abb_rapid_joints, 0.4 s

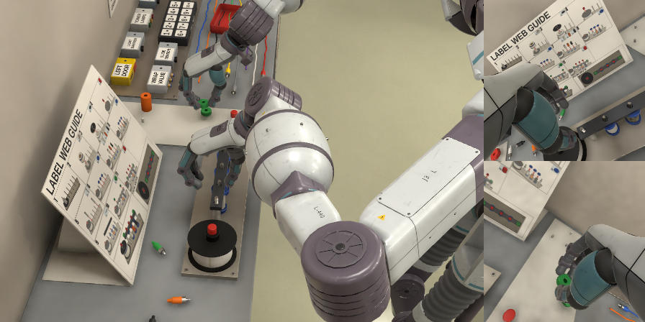R joints 94 60 -106 117 38 -58 77, 636 -240 952, -1 0 -100, 100 0 -1, 17, tips 21 38 153, 34 74 154, 8 78 154. L joints 87 52 -90 130 39 -81 82, 569 123 1029, 0 0 -100, -100 0 0, 44, tips 21 -26 153, 30 -90 155, 6 -90 154. Torso joints 551. Base. Camera 438 1240 2088, 5 -74 -67, -100 -8 2
T_ROB_R: MoveAbsJ [94.0,59.6,-106.5,117.4,38.5,-58.2,77.2], vmax, fine, tool0;
T_ROB_R: g_MoveTo 17.5;
T_ROB_R: Set_thumb [21.1,38.0,152.6];
T_ROB_R: Set_index [34.4,74.0,153.6];
T_ROB_R: Set_middle [8.1,77.8,154.4];
T_ROB_L: MoveAbsJ [86.6,52.3,-90.2,130.2,39.2,-80.5,82.4], vmax, fine, tool0;
T_ROB_L: g_MoveTo 43.8;
T_ROB_L: Set_thumb [21.1,-26.1,152.9];
T_ROB_L: Set_index [29.6,-90.3,154.6];
T_ROB_L: Set_middle [6.0,-90.4,154.4];
Set_torso [551.0];
Set_base [0.0,0.0,0.0];

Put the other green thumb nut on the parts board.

T_ROB_R: MoveAbsJ [88.8,57.6,-108.0,113.8,31.5,-54.6,81.6], vmax, fine, tool0;
T_ROB_R: g_MoveTo 2.7;
T_ROB_R: Set_thumb [23.1,59.4,145.7];
T_ROB_R: Set_index [32.3,65.4,150.9];
T_ROB_R: Set_middle [7.9,67.3,150.1];
T_ROB_L: MoveAbsJ [84.3,41.1,-91.7,126.9,35.5,-85.9,88.5], vmax, fine, tool0;
T_ROB_L: g_MoveTo 43.5;
T_ROB_L: Set_thumb [21.0,-26.0,152.8];
T_ROB_L: Set_index [29.6,-89.5,154.9];
T_ROB_L: Set_middle [6.0,-89.8,154.4];
Set_base [0.0,0.1,0.0];
